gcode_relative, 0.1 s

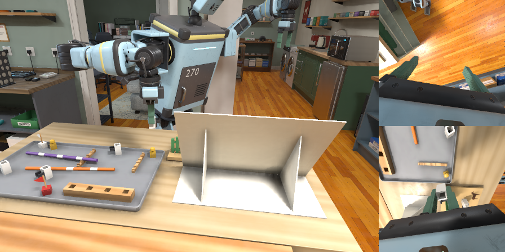R 292 -469 1027, 0 -1 -100, -77 64 0, 22. L 346 430 1230, 0 0 -100, 0 100 0, 110. Base. Camera 918 -953 1339, -62 68 -40, 73 68 1

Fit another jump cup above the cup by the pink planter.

T1 G91 G1 X9.0 Y23.1 Z12.5 A0.1 B-0.1 C-2.4 S0.0
